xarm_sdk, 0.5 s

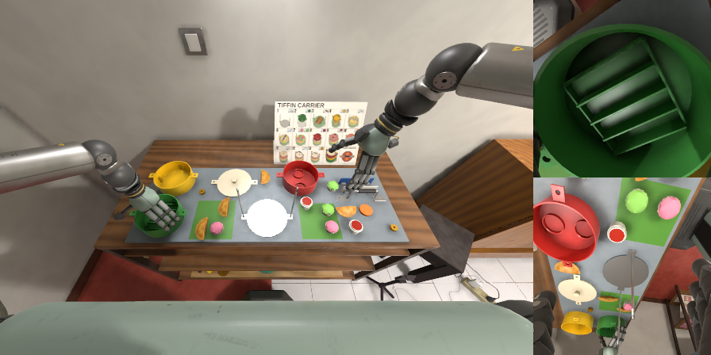R 504 -241 278, -4 38 -92, -97 -25 -7, 126, tips 0 -75 145, 23 74 147, 0 74 147, -23 74 147. L 451 415 63, -3 -5 -100, 57 82 -6, 126, tips 0 90 134, 23 -82 142, 0 -85 139, -23 -82 142. Base. Head 0 52. Camera 130 0 702, 61 0 -79, 0 -100 0
right.set_servo_cartesian([503.7, -241.1, 278.4, -176.0, 22.0, -73.9])
right.set_gripper_position(850)
right.move_thumb(0.0, -75.3, 145.1)
right.move_index(23.0, 73.7, 146.7)
right.move_middle(0.0, 73.7, 146.7)
right.move_ring(-23.0, 73.7, 146.7)
left.set_servo_cartesian([451.0, 415.2, 63.0, -176.7, 0.3, 145.3])
left.set_gripper_position(850)
left.move_thumb(0.0, 90.5, 134.4)
left.move_index(23.0, -82.4, 141.5)
left.move_middle(0.0, -84.9, 139.3)
left.move_ring(-23.0, -82.1, 141.8)
base.move(0.0, 0.0, 0.0)
head.move(-0.1, 52.0)

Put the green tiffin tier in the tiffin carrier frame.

right.set_servo_cartesian([504.1, -240.6, 278.4, -176.0, 22.0, -73.9])
right.move_index(23.0, 73.6, 146.8)
right.move_middle(0.0, 73.6, 146.8)
right.move_ring(-23.0, 73.6, 146.8)
left.set_servo_cartesian([450.7, 409.3, 96.8, -176.5, 0.3, 145.4])
left.move_thumb(0.0, 67.9, 145.2)
left.move_index(23.0, -68.5, 147.3)
left.move_middle(0.0, -73.8, 144.1)
left.move_ring(-23.0, -68.3, 147.6)
head.move(0.0, 52.0)
